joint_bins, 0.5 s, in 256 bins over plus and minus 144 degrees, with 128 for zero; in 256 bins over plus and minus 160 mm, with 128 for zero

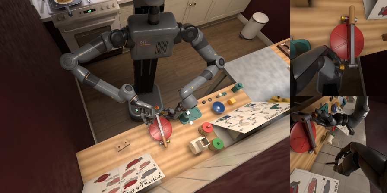R joints 45 80 -74 125 -41 -21 46, 550 -93 208, 91 2 -40, 3 99 10, 6, tips 18 32 124, 25 63 125, 6 45 67, -13 42 60. L joints 30 52 -48 117 73 -70 98, 453 40 62, -47 -72 -51, -58 -18 79, 6, tips 16 -30 124, 25 -60 124, 6 -44 66, -13 -41 60. Torso joints 722. Base. Camera 805 -192 1070, -44 11 -89, 16 99 4

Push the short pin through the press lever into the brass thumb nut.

123 128 130 133 133 114 137 0 128 128 128 128 128 128 128 128 128 128 128 128 128 128 128 128 128 128 128 0 128 128 128 128 128 128 128 128 128 128 128 128 129 128 128 128
